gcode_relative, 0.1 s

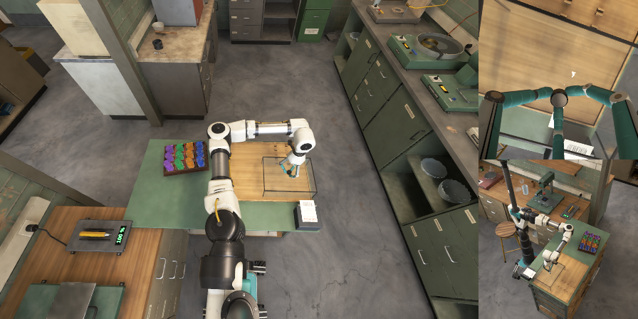R -281 -580 148, 0 0 -100, -98 20 0, 20, tips 0 -15 199, 15 9 199, -14 8 199. Base. Head -88 58. Camera -27 -84 1079, 2 -52 -85, -100 -3 0

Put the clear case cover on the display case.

G91 G1 X17.9 Y-4.2 Z11.3 A0.0 B0.0 C0.0 S5.2
